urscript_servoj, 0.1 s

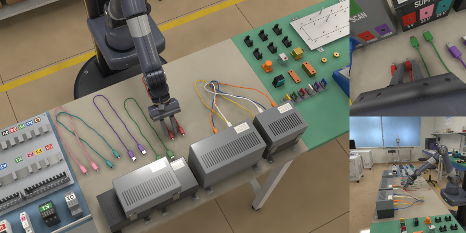R joints 5 33 95 6 12 -7, 621 -44 28, 64 -4 -77, -6 -100 0, 25. Torso joints 356. Base. Camera 1267 -398 1503, -42 24 -88, 46 89 2
servoj([0.0875, 0.5796, 1.6613, 0.1030, 0.2039, -0.1239])
rq_move(198)
set_torso([0.356])
set_base([0.000, 0.000, 0.0000])

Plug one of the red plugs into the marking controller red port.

servoj([0.0866, 0.6011, 1.6686, 0.1126, 0.1763, -0.1333])
rq_move(197)
set_base([0.000, 0.000, 0.0002])
